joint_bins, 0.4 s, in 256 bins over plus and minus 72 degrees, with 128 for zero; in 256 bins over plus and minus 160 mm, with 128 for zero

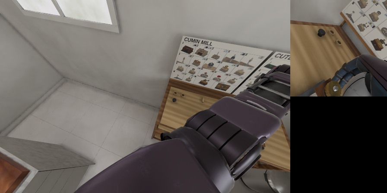R joints -23 93 -81 105 120 55 -5, 96 -484 122, 0 0 -100, 89 -46 0, 20, tips 12 22 104, 20 55 105, 5 53 105, -8 36 47, -18 36 43. Torso joints 917. Base. Head -30 57. Camera 109 -41 765, 47 -27 -84, -50 -87 0

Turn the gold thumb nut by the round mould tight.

128 128 128 129 132 128 128 15 127 133 125 128 126 127 128 125 126 128 128 128 128 128 128 128 128 128 128 128 128
